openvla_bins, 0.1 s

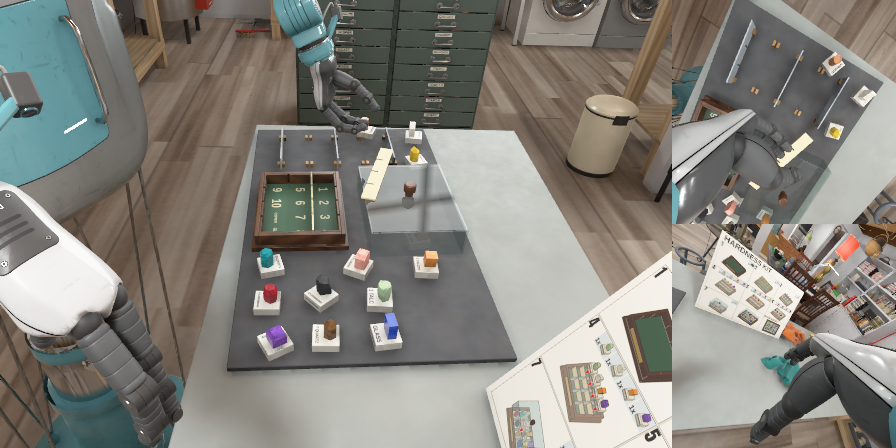R -159 98 339, -2 79 62, 85 34 -40, 96, tips 15 -12 123, 21 106 124, 4 106 125. L 59 -208 970, 85 51 11, 45 -62 -64, 26, tips 15 -26 125, 21 -67 125, 4 -68 125. Base. Camera 584, 2 -79 -62

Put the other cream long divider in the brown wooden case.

128 128 128 128 128 128 255 128 128 128 128 128 128 128 128 128 127 127 131 125 132 122 69 128 128 128 128 128 128 128 128 128 128 128 128
